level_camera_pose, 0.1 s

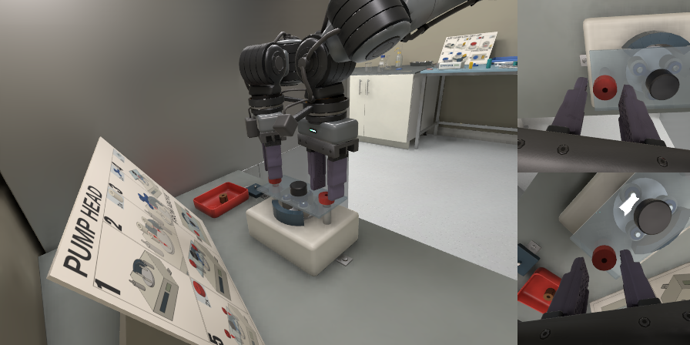R 2 233 532, -1 100 -2, 13 -2 -99, 38. L 92 232 425, -1 100 -1, -45 1 89, 38. Base. Camera 1199, -5 41 91, 99 12 0
R501558383499600498513498401038 L523558356499600499455501589038 B500500500

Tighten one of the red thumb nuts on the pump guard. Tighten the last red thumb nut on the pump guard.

R500553386493600494513495401038 L526553355493600493455503589038
